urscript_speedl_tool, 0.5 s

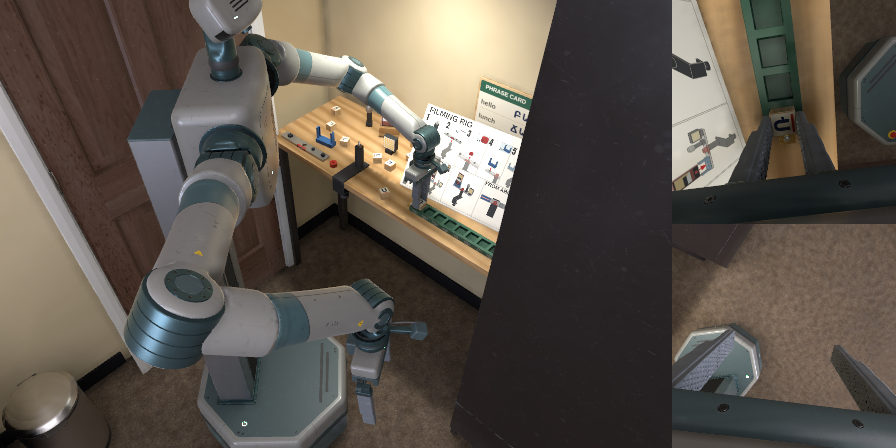R 43 965 521, 8 100 -2, -27 0 -96, 128. L 237 1212 1331, 0 100 0, -71 0 -70, 31. Base. Camera 1249, -3 70 71, 100 4 0

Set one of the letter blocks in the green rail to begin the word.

speedl(in_tool([0.000, 0.000, 0.000, 0.00, 0.00, 0.00]), a=5) # right
rq_move(0) # right
speedl(in_tool([0.000, 0.000, 0.001, 0.00, 0.00, 0.00]), a=5) # left
rq_move(156) # left
set_base([0.000, 0.000, 0.000])
